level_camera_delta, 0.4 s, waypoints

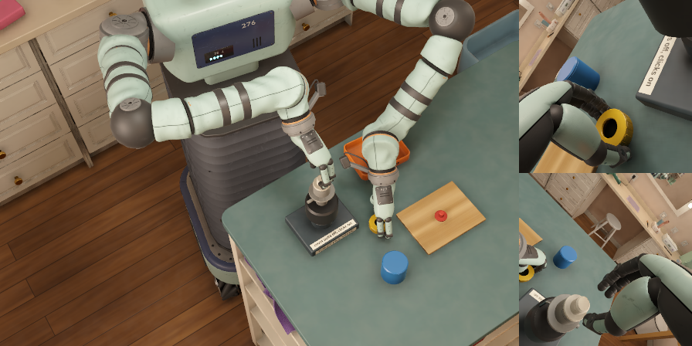R 27 1333 823, 0 100 0, 49 0 -87, 32, tips 13 17 104, 18 62 105, 3 62 105. L 161 1553 819, 0 100 0, -13 0 99, 44, tips 13 -10 105, 18 -68 105, 3 -66 105. Camera 1565, -6 85 53, 100 7 0

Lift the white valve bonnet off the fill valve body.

R500500500500500500501t500500500i500500500m500500500 L500501500500500500519t500508500i500492500m500486500
